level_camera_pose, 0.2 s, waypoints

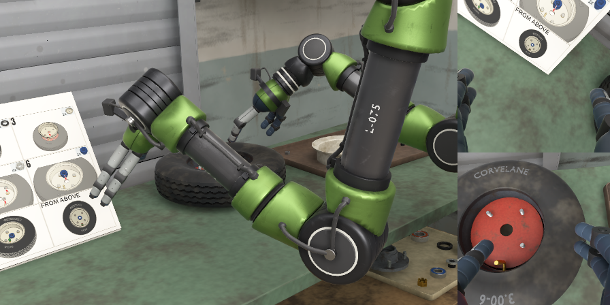R 35 372 1395, -41 79 46, 74 0 67, 92, tips 0 -55 145, 12 54 147, -12 54 147. L -206 352 1075, -48 79 38, 37 -21 90, 126, tips 0 75 146, 12 -74 146, -12 -74 146. Base. Camera 505, -1 29 96, 100 4 0
R509593599459579546574500567092t500500500i500500500m500500500 L448588519452579538537479590126t500500500i500500500m500500500 B500500500

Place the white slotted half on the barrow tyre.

R515594603462582543575500566090t500501501i500499500 Lt500499500
